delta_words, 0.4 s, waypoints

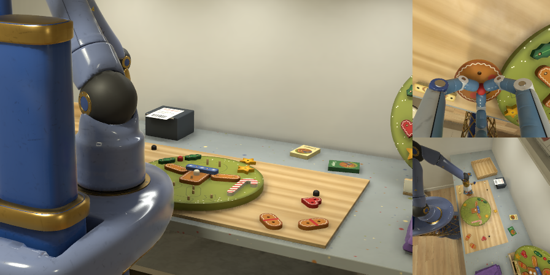R -221 584 1677, 0 100 0, 84 0 -55, 11, tips 0 -13 132, 12 7 132, -12 6 132. Base. Camera 650, 0 30 95, 100 -2 0

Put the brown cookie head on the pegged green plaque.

R right 95 up 5 away 6 cw 27 close 11t500503498i496498497m504498497 B500500500
